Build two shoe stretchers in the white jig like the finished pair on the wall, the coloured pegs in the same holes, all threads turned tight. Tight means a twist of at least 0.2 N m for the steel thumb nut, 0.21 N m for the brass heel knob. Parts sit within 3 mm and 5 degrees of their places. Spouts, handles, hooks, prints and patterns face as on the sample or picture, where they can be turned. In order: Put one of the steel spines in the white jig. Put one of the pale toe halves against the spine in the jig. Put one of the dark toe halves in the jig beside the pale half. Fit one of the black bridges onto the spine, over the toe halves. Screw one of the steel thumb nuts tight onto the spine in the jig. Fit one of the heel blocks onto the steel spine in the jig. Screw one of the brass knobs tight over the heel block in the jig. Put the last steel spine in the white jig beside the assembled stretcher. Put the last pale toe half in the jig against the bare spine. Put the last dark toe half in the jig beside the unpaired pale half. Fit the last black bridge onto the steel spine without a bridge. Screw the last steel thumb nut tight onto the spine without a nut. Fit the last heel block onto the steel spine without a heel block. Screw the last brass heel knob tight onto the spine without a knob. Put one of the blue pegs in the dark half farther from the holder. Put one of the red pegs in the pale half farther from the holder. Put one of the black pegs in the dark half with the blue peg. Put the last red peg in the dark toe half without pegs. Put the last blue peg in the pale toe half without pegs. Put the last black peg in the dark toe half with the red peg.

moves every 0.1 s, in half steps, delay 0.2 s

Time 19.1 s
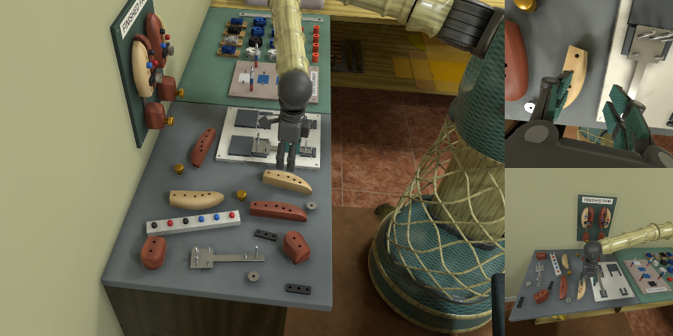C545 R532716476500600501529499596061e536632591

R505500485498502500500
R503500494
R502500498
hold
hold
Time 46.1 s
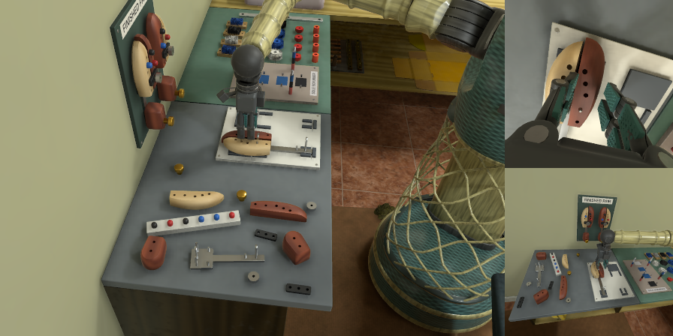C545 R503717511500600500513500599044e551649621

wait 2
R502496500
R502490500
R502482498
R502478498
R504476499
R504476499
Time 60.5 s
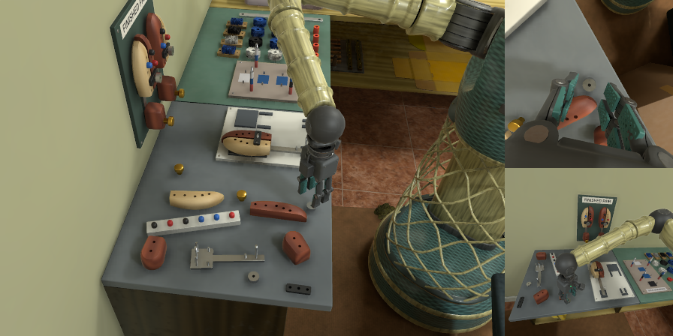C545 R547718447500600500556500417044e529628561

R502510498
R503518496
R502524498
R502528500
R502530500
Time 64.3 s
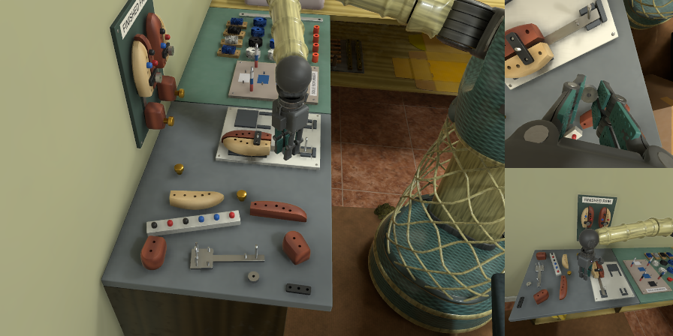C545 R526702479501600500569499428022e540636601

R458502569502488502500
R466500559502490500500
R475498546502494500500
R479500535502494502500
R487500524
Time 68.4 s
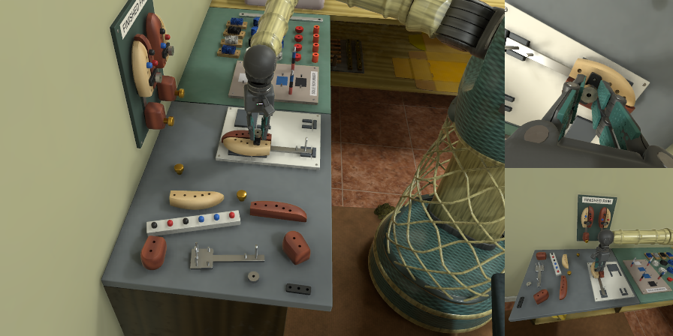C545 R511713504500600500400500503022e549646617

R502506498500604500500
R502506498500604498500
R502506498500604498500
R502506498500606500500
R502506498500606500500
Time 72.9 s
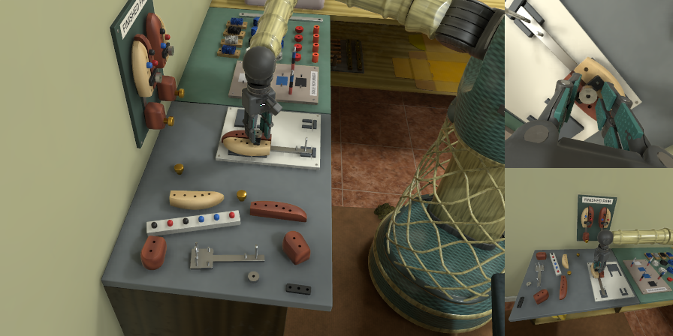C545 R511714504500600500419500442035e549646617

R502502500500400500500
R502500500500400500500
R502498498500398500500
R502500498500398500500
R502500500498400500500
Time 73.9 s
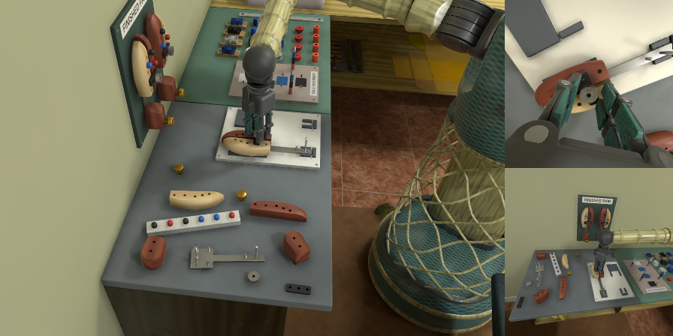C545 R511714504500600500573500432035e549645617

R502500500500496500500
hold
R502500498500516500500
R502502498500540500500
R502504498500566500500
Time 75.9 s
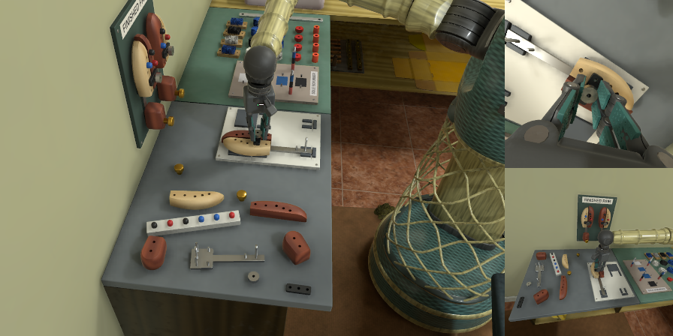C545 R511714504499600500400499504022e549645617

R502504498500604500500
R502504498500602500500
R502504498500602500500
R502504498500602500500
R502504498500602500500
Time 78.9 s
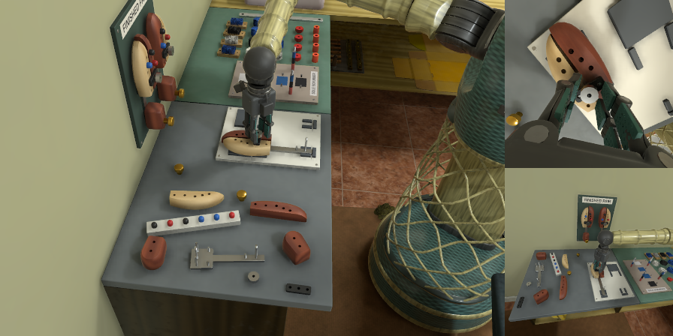C545 R511714504500600500572500569034e549645617

R502500500500398500500
R502500498498400500500
R502500498498400500500
R502500500500400500500
R502500500500398502500
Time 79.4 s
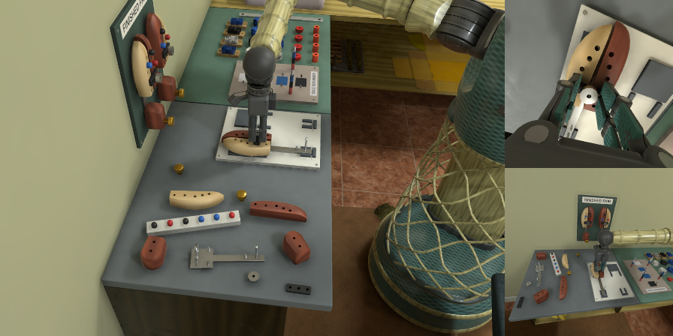C545 R511714504500600500486500599034e549645617

R502500500500398502500
R504500501500400500500
R504498499500400500500
R502500498500398500500
R502500500500398500500
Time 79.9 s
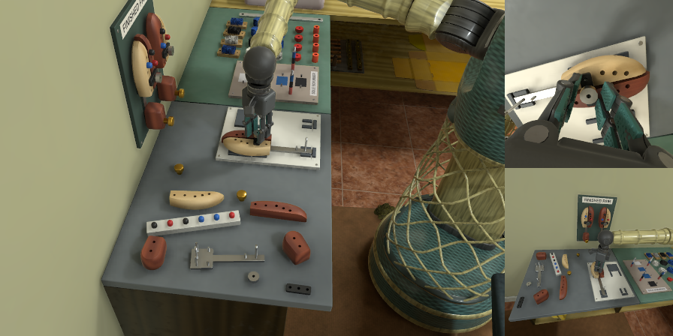C545 R511714504500600500411500546034e549645617

R502500500500400500500
R502498500500400500500
R502498498500398500500
R502500498498398500500
R502500500498400500500
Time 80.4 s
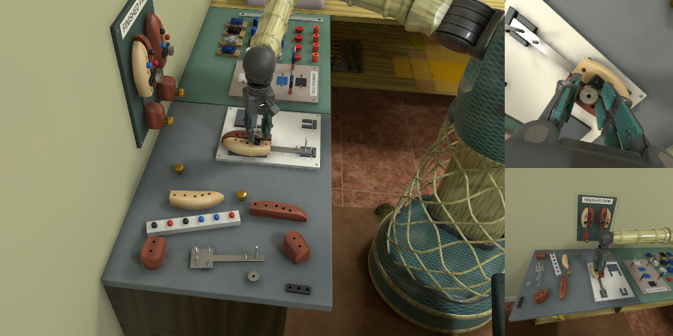C545 R511714504500600500411500454034e549644617

R502500500500400500500e502514509
R502500500500400502500
R502502500500398500500
R502498498498400500500
R502500498498400500500
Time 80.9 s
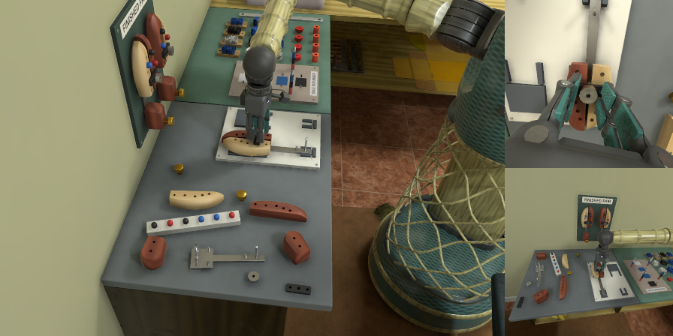C545 R511714504500600500477500403034e549646617

R502500500500398500500
R502500500500400500500
R502500498500416500500
R502500500500436502466
R502498500500462502500
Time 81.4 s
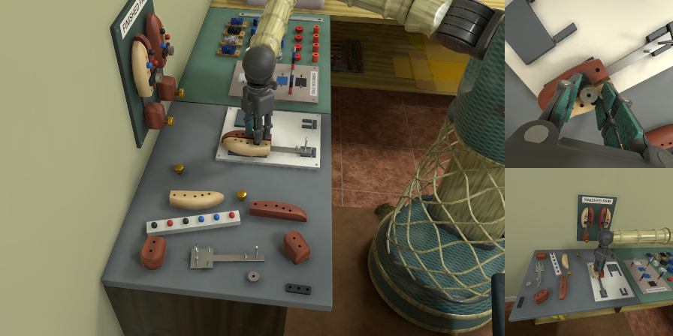C545 R511714504501600500571500430034e549645617

R504500501500486500500
hold
R502500498500502500500
R502502498500522500500
R502504498500548500500
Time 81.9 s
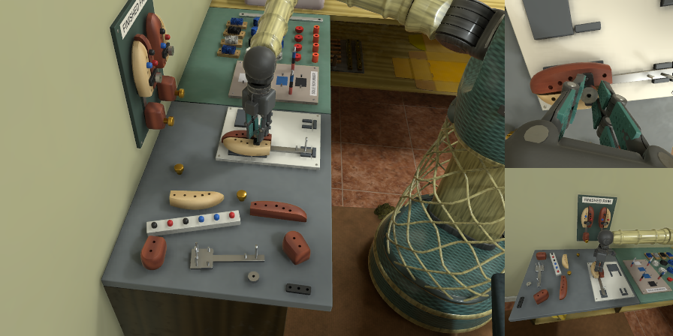C545 R511714504500600500586500449023e549645617

R502504498500574500500
R502504498500592500500
R502504498500600500500
R502504498500602500500
R502504498500602500500
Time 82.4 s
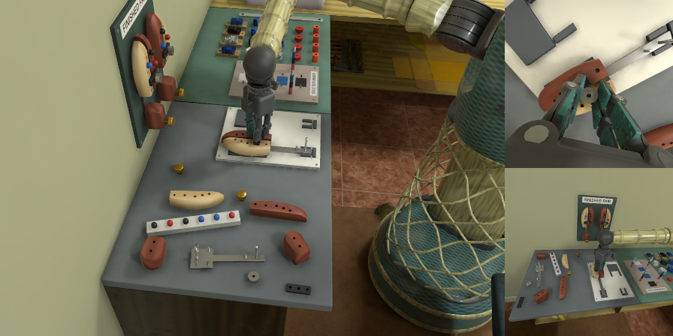C545 R511714504500600500542500409023e549645617

R502504498500602500500
R502504498500602500500
R502504498500602500500
R502504498500602500500
R502504498500602500500
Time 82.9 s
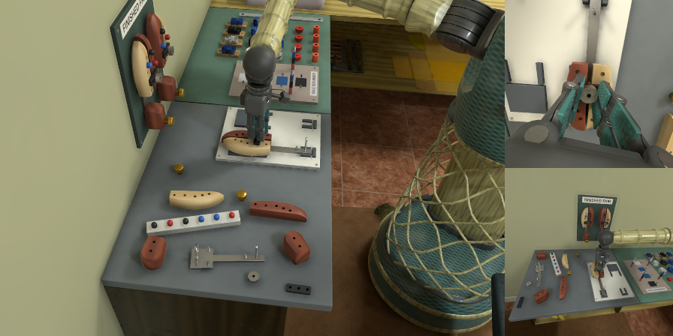C545 R511714504500600500450500413023e549645617

R502504498500604500500
R502504498500604500500
R502504498500602500500
R502504498500602500500
R502504498500602498500
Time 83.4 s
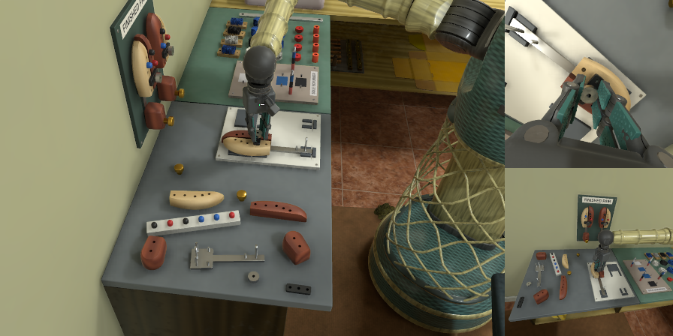C545 R511714504500600500400500491023e549645617

R502504498500602498500
R502504498500602500500
R502504498500602500500e501512504
R502504498500602500500
R502504498500602500500
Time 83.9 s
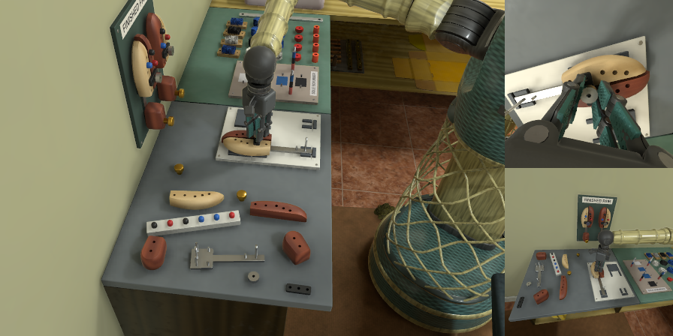C545 R511714504500600500428500569023e549645617

R502504498500604500500
R502504498500602500500
R502504498500602500500
R502504498500602500500
R502504498500602498500
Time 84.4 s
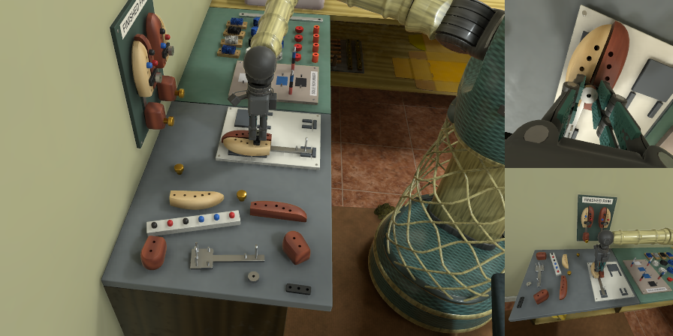C545 R511714504500600500524500597023e549645617

R502504498500602498500
R502504498500604500500
R502504498500598500500
R502504498500578500500
R502504498502554500500
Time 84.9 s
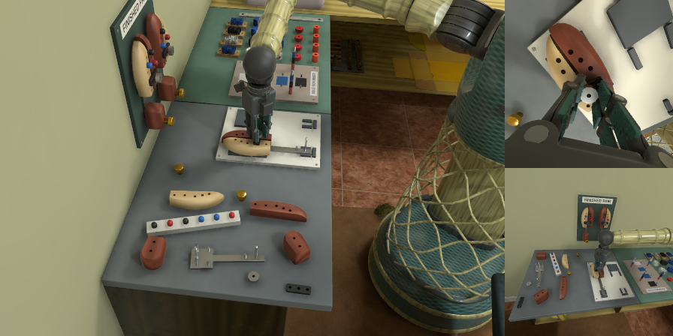C545 R511714504500600500593500537023e549645617

R502504498500528500500
R502504498500510500500
hold
hold
R502504498500500500512
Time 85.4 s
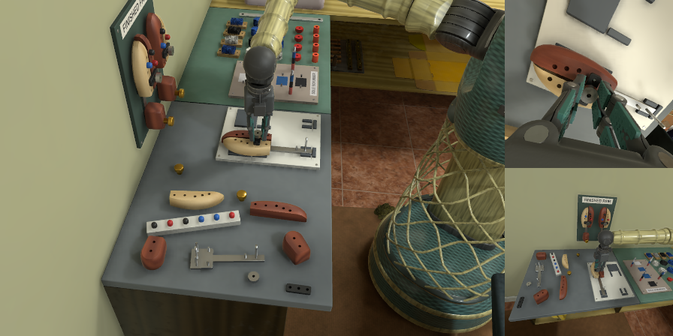C545 R511714504500600500600500504023e549645617

hold
hold
hold
R502500500500492500500
R502500500500468500500
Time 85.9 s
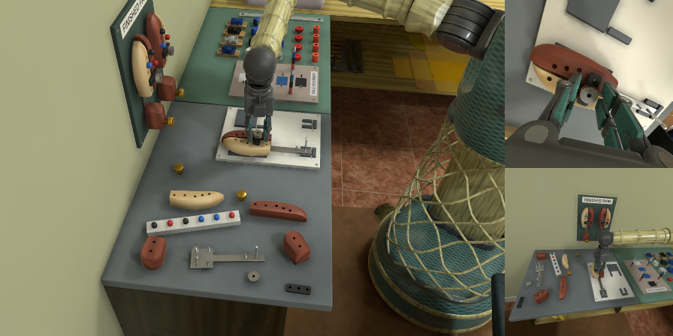C545 R511715504500600500600500504035e549645617

R502500500500442500500
R502500500500420500500
R502500500500406500500
R502500500500400500500
R502498498500400500500
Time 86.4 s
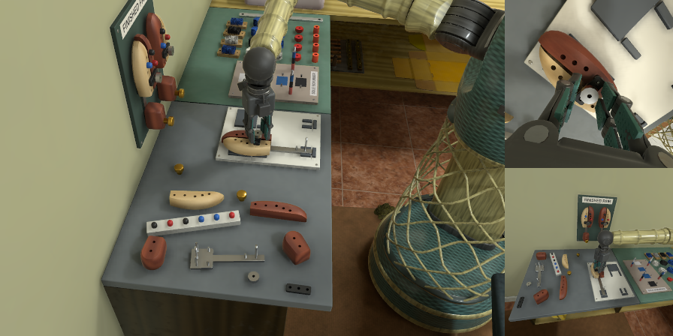C545 R511715504500600500590500543035e549645617

R502498498500400500500
R502500500500398500500
R504500501498398500500
R504500501498398500500e503514507
R502500500500400502500
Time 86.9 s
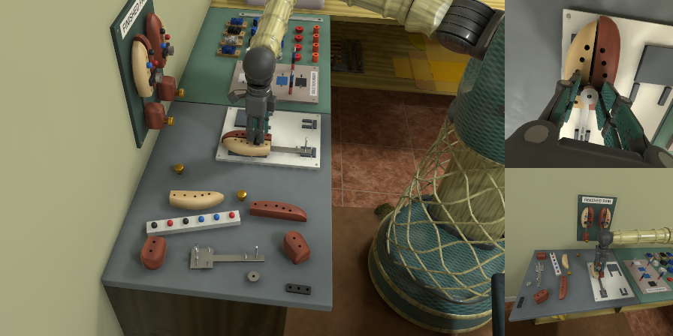C545 R510715504500600500518500598035e549644617

R502502500500400502500
R502498498500400500500
R502498498500400500500
R502500498500400500500
R502500500500398500500
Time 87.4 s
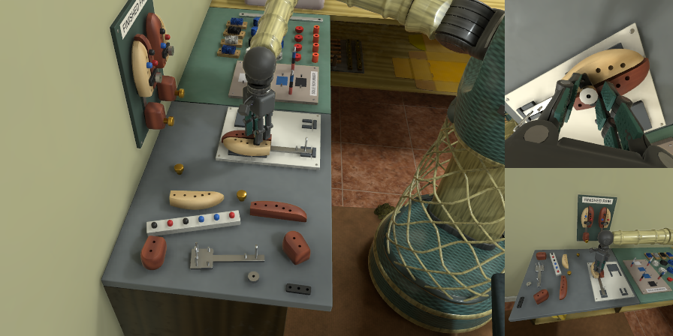C545 R511714504500600500430500571035e549645617

R502500500500398500500
R502500500500398500500
R502500500500400500500
R502500498498400500500
R502500498498398500500
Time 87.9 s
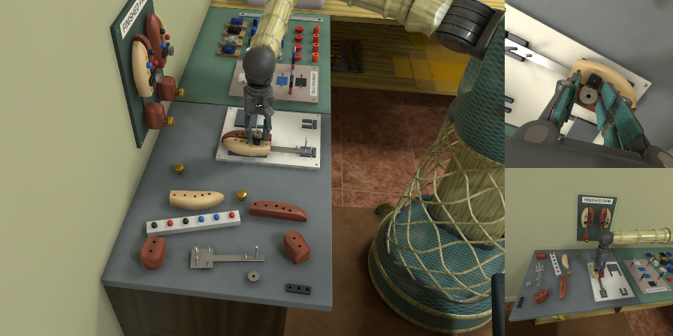C545 R511714504500600500401500484035e549645617

R502498500500400500500
R504498501500400502500
R504500499500398502500
R502500500500398500500
R502500500500398500500
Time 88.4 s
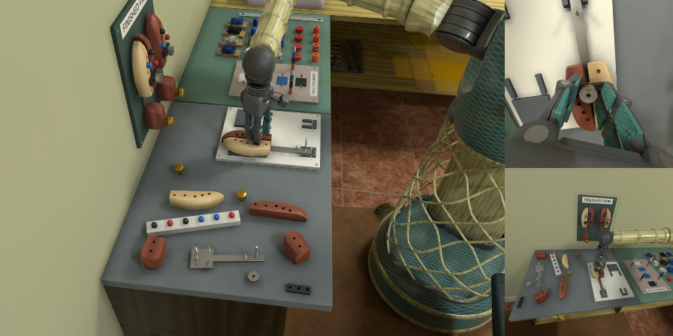C545 R511714504500600500464500407035e549645617

R502500500500400500500e502514509
R502500500500400500500
R502502500500400500500
R502500498498412500500
R504500499498432500465
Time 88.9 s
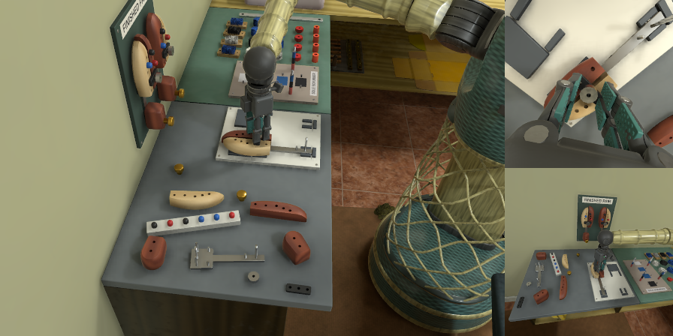C545 R511714504500600500555500417035e549645617

R502500500500456500500
R502498500
hold
hold
R502500498500516500500
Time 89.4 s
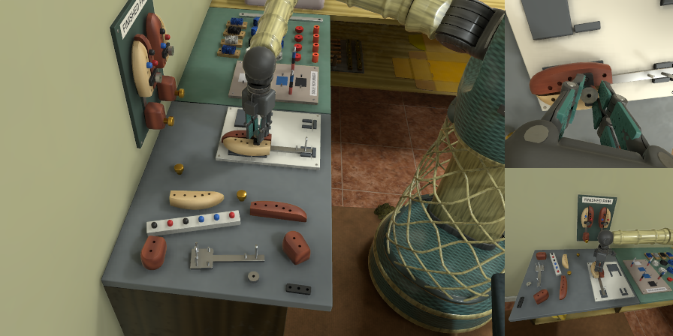C545 R511714504500600500586500449024e549645617

R502502498500542500500
R502502498500568500500
R502502500500588500500
R502502500500598500500
R502502498502600500500
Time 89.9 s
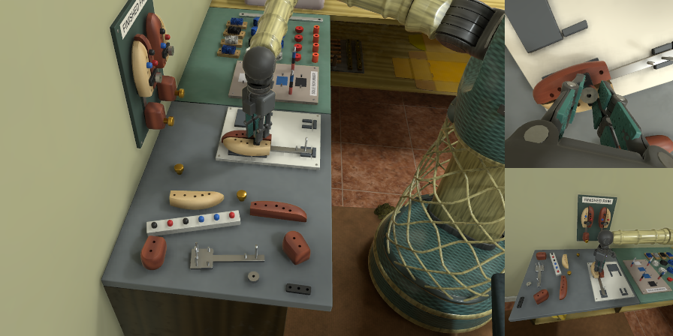C545 R511714504500600500561500420024e549645617

R502502498502602500500
R502504498500602500500
R502504498500602500500
R502504498500600500500
R502504498500600500500
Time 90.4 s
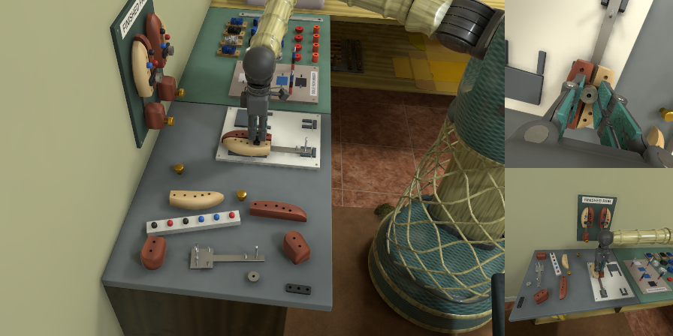C545 R511714504500600500470500405024e549645617

R502504498500602500500
R502504498500602500500
R502504498500600498500
R502504498500600498500
R502504498500600500500
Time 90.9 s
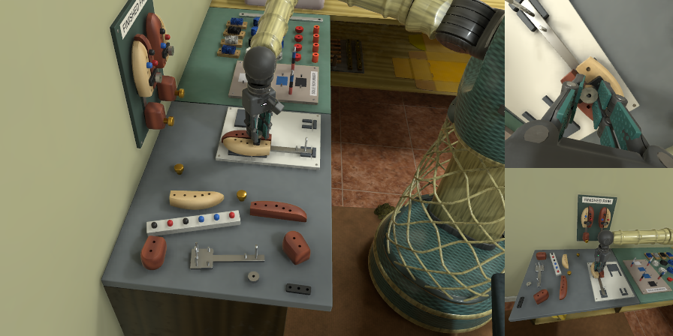C545 R511714504500600500405499469024e549645617

R502504498500602500500
R502504498500602498500
R502502498500602498500
R502502498500602500500
R502502498500600500500e501512504
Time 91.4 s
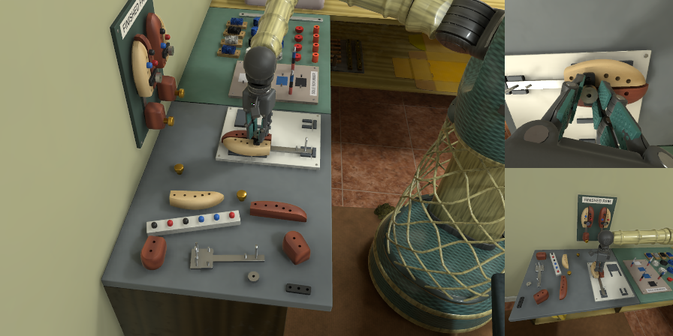C545 R511714504500600500419500559024e549645617

R502502498500600500500
R502504498500602500500
R500504498500602500500
R500504498500602500500
R502502498500600500500
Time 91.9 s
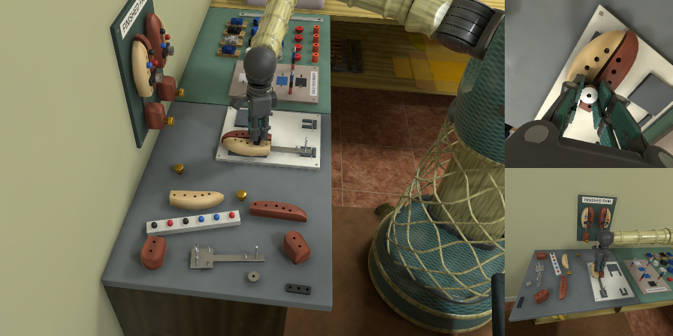C545 R511714504500600500492500600024e549646617

R502502498500600500500
R502502498500602500500
R502502498500602500500
R502502498500596498500
R502502498500582498500
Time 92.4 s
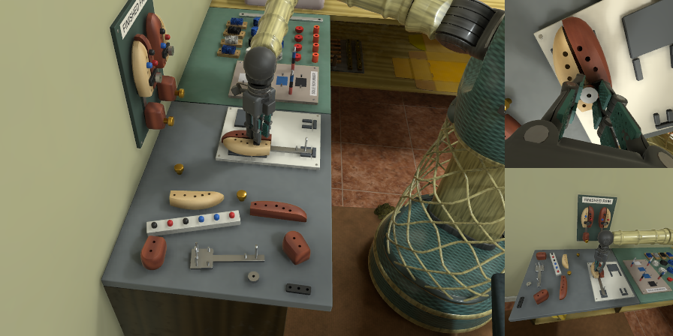C545 R511715504499600500583501556024e549645617

R502502500500560500500
R502502500500532500500
hold
hold
R502502498500500500510
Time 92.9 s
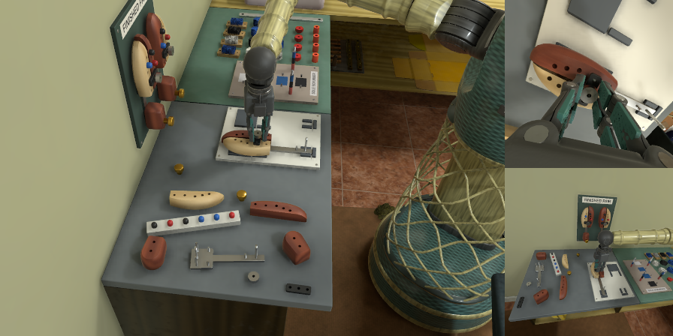C545 R511715504500600500600500504024e549645617

hold
hold
R502500500
R502500500500496500500
R502500500500474500500
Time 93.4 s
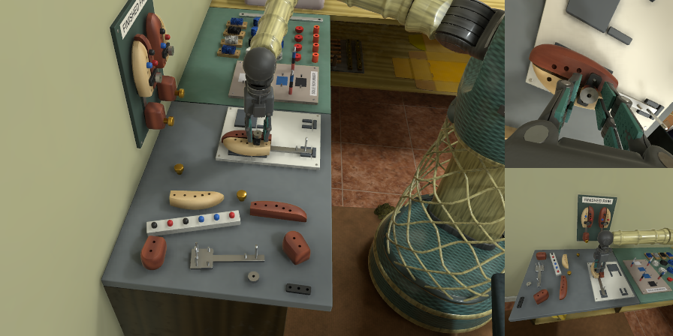C545 R511715504500600500600500504034e549645617

R502500498500448500500
R502500498500424500500
R502498500500406500500
R502498500500398500500
R502500500500398500500
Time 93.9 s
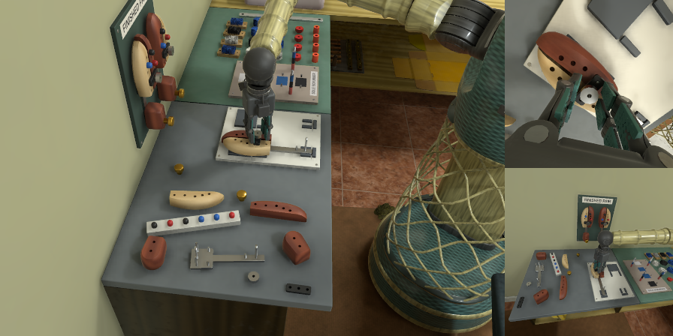C545 R511715504500600500588500547034e549645617

R502500500500398500500
R502500500500398500500
R504500499500398500500
R504500499498398500500
R502500500498398500500
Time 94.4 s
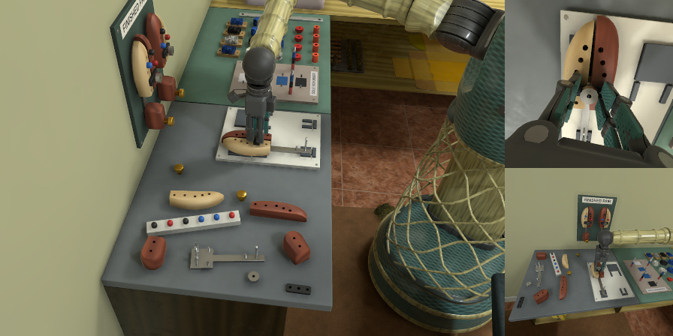C545 R510715504500600500511500599034e549644617

R502500500500398502500e503512507
R502500500500398502500
R502500500500398500500
R502498498500398500500
R502500498500400500500
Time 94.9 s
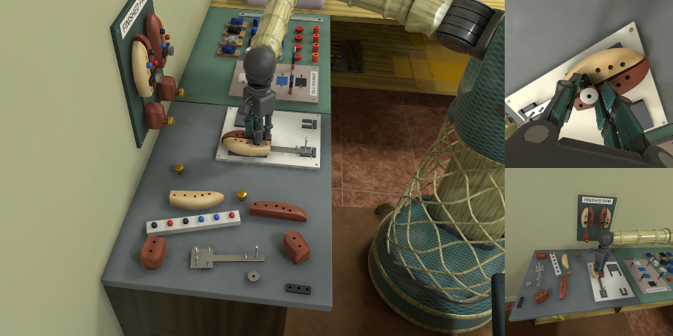C545 R511715504500600500432500573034e549645617

R502500500500398500500
R502500500500398500500
R504500501500398500500
R502498498498398500500
R502498498498398500500
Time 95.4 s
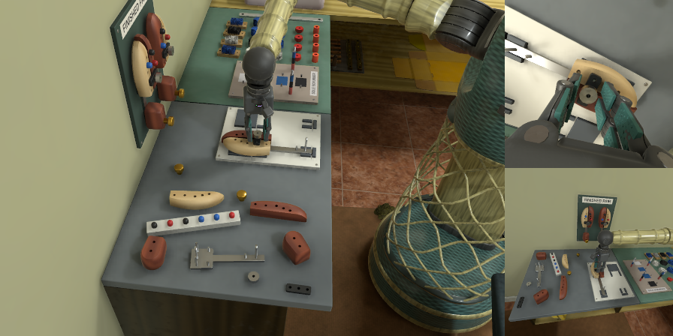C545 R511715504500600500401500485034e549645617

R502500500500406502500
R502500500500424502500
R502500500500446500466
R502500500500474500500
hold
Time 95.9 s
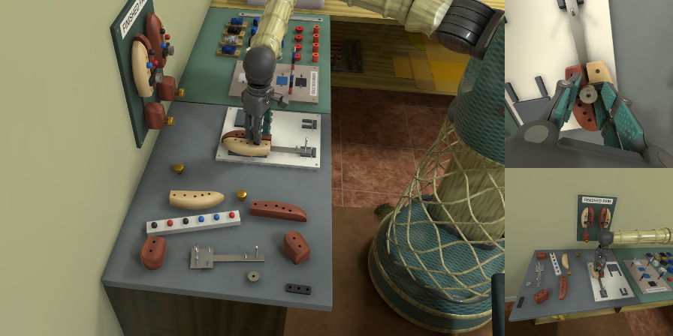C545 R511714504500600500452500412034e549645617

hold
R504500499
hold
R502500498500508500500
R502502498500530500500
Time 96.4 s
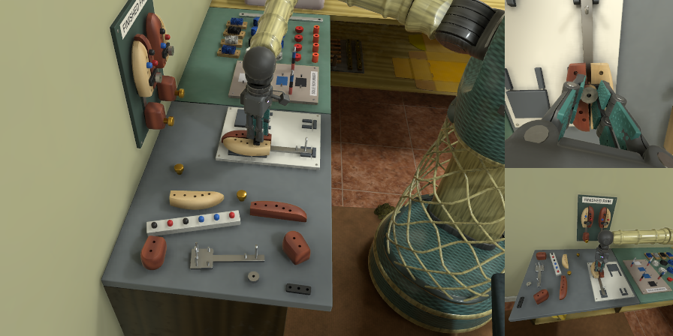C545 R511714504500600500458500409022e549645617

R502504498500556500500
R502504498500582500500
R502504498500596500500
R502504498500602500500e501512504
R502504498500604498500
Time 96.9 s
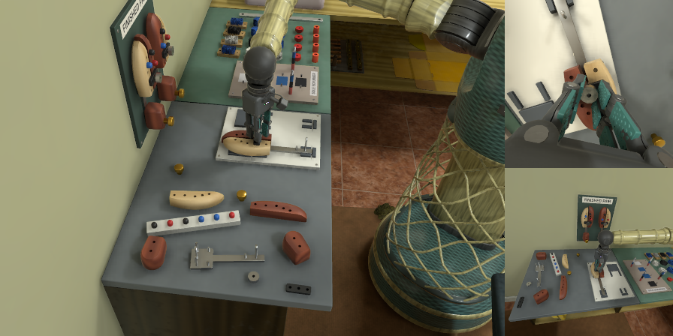C545 R511714504500600500421500439022e549645617

R502504498500604498500
R502504498500604500500
R502504498500604500500
R502504498500604500500
R502504498500604500500
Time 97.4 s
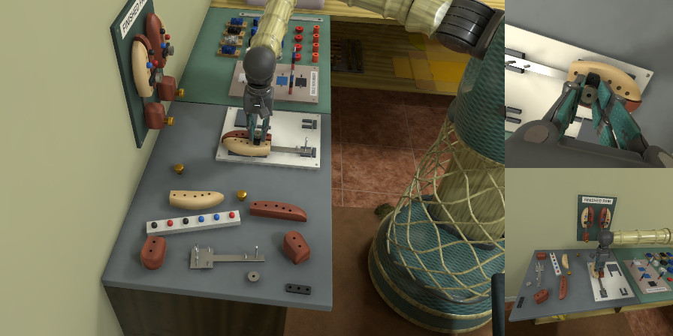C545 R511714504500600500405500530022e549645617

R502504498500604500500
R502504498500604500500
R500504498500604500500
R500504498500600500500
R500504498500586500500
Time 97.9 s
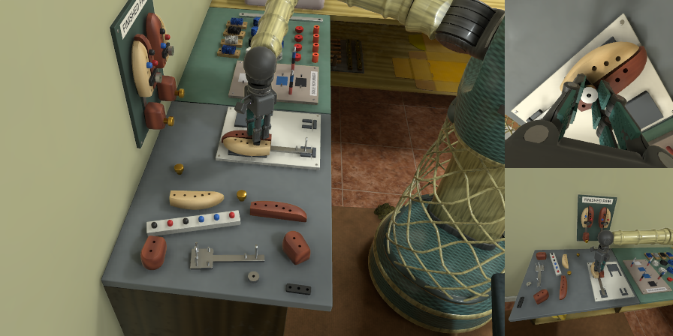C545 R511715504500600500471500596022e549645617

R502504498500572500500
R502504498500566500500
R502504498500564500500
R502502498500562500500
R502502498500554500500
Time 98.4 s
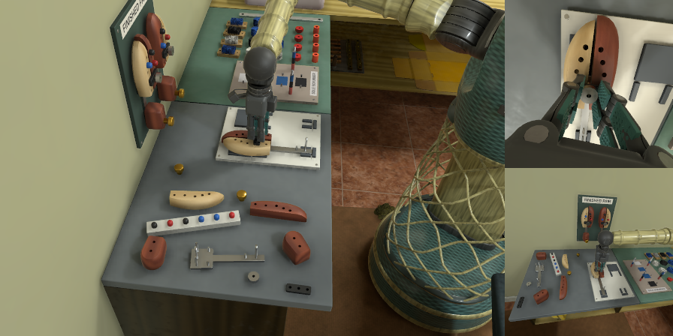C545 R511715504500600500535500594023e549645617

R502502498500534500500
hold
hold
R502502498500504500512
hold
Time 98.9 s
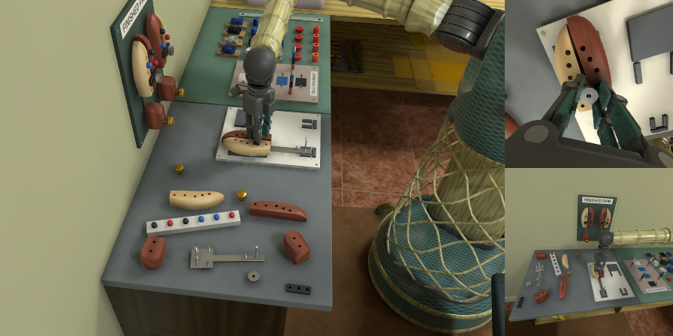C545 R511715504500600500566500576024e549645617

hold
hold
hold
hold
R502494500
R502488500
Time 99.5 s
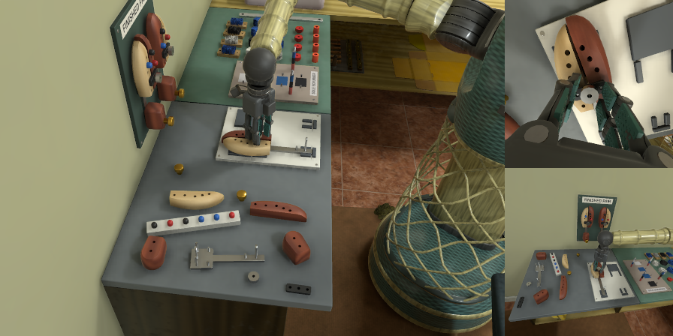C545 R511715504500600500567500575036e549645617

R502482500
R502480498
R502478498
R503476496500498500500
R506476491500492500500
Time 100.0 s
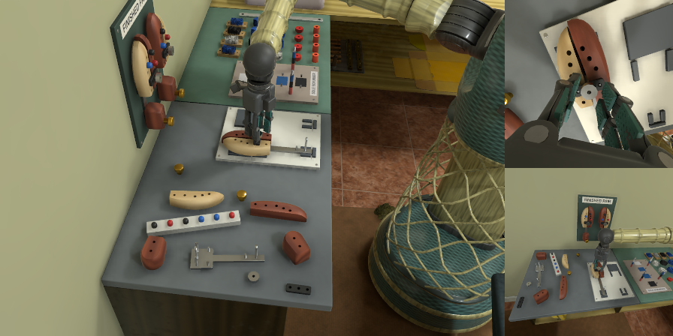C545 R511711504500600500567500575036e549644617

R507476483500486500535
R509478473500476500500e491492486
R509480463500468500500
R513488454500460500500
R515492444500450500500
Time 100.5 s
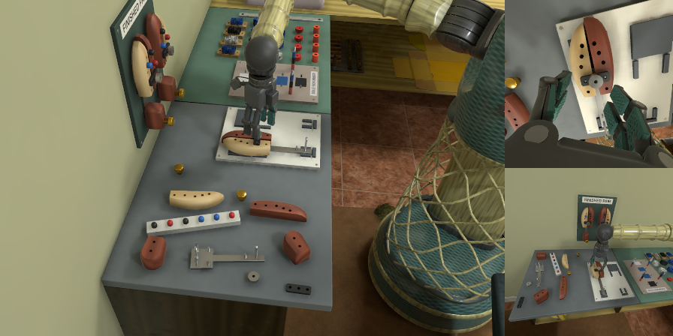C545 R512704498500600500552500585071e546640613

R519498434500440500500
R521500425498432500500
R522500417498426500500
R524498411498422500500e474464424
R526500409498418502500e475472418
